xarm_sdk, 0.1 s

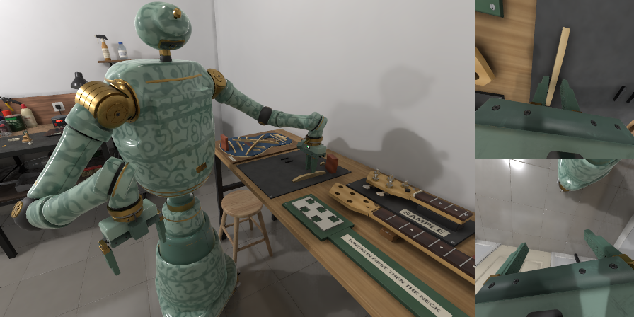R 242 -361 86, -1 1 -100, 18 98 1, 110. L 490 334 46, 0 0 -100, -80 60 0, 24. Base. Camera 657 -570 511, -47 78 -42, 86 50 -4
right.set_servo_cartesian([241.6, -360.8, 85.7, 179.7, -0.4, 169.8])
right.set_gripper_position(850)
left.set_servo_cartesian([489.7, 334.1, 46.2, -179.8, 0.0, -126.6])
left.set_gripper_position(185)
base.move(0.0, 0.0, 0.0)

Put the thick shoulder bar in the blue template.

right.set_servo_cartesian([241.6, -361.0, 85.6, 179.7, -0.4, 169.8])
left.set_servo_cartesian([489.4, 333.2, 40.7, -179.8, 0.0, -126.6])
base.move(0.0, 0.1, 0.0)
